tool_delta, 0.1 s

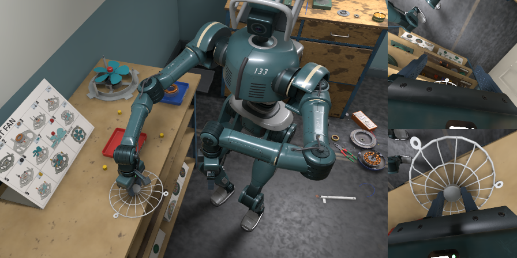R -241 1030 611, 0 100 0, -44 0 -90, 39. L 43 920 609, 0 100 1, -4 1 -100, 110. Base. Camera 1065, -1 75 66, 100 2 0

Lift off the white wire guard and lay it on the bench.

R500500500500500500514 L500500500
